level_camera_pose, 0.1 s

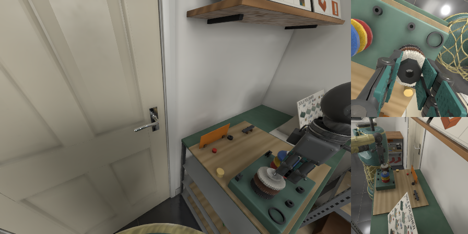R 355 336 210, 0 100 1, -79 0 -61, 32. Camera 562, 0 56 83, 100 0 0
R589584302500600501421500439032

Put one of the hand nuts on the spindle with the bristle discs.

R588584303500600501421500438000
